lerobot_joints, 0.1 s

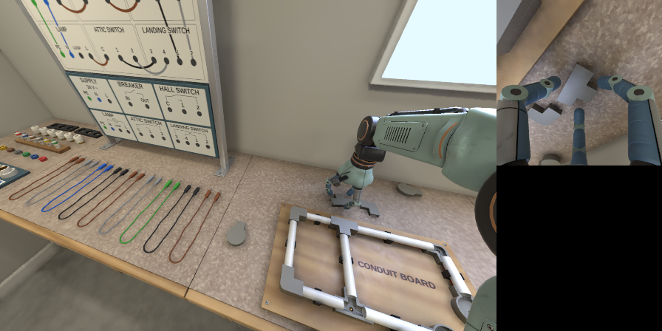R joints 5 13 88 1 65 -12, 502 -40 28, 0 -1 -100, 99 12 0, 60, tips 0 -38 147, 33 19 147, -33 19 146. Torso joints 79. Base. Camera 88 224 483, 75 12 -65, 16 -99 0
{"j1.pos": 4.6, "j2.pos": 13.4, "j3.pos": 88.3, "j4.pos": 0.6, "j5.pos": 65.4, "j6.pos": -11.9, "grip.pos": 42, "thumb_x.pos": 0.0, "thumb_y.pos": -38.1, "thumb_z.pos": 146.6, "index_x.pos": 32.5, "index_y.pos": 18.8, "index_z.pos": 146.9, "middle_x.pos": -32.9, "middle_y.pos": 18.9, "middle_z.pos": 146.4, "t1.pos": 79.3, "forward.pos": 0.0, "left.pos": 0.0, "turn_left.pos": 0.0}

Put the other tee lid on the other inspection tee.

{"j1.pos": 4.6, "j2.pos": 14.1, "j3.pos": 89.4, "j4.pos": 0.6, "j5.pos": 63.6, "j6.pos": -12.4, "grip.pos": 42, "thumb_x.pos": 0.0, "thumb_y.pos": -38.2, "thumb_z.pos": 146.5, "index_x.pos": 32.4, "index_y.pos": 18.8, "index_z.pos": 146.8, "middle_x.pos": -33.3, "middle_y.pos": 19.0, "middle_z.pos": 146.3, "t1.pos": 79.3, "forward.pos": -0.1, "left.pos": 0.0, "turn_left.pos": 0.0}
